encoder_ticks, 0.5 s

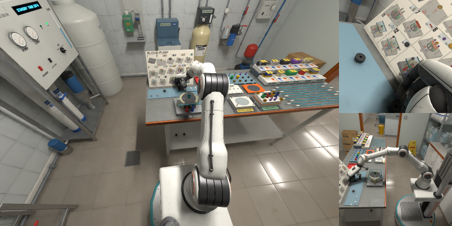R joints 11 48 67 24 47 -75, 835 -40 7, 0 0 -100, 87 49 0, 19, tips 24 38 155, 24 95 156, 9 62 105, -14 57 94, -31 55 84. Torso joints 459. Base. Camera 19 147 671, 63 -7 -77, -11 -99 0
2168,2594,2811,2323,2584,1191,19,24,38,155,24,95,156,9,62,105,-14,57,94,-31,55,84,459,0,0,2048

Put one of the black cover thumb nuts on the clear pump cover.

2168,2594,2813,2325,2582,1189,12,25,43,155,25,91,156,9,62,105,-14,57,93,-30,55,84,460,0,0,2048
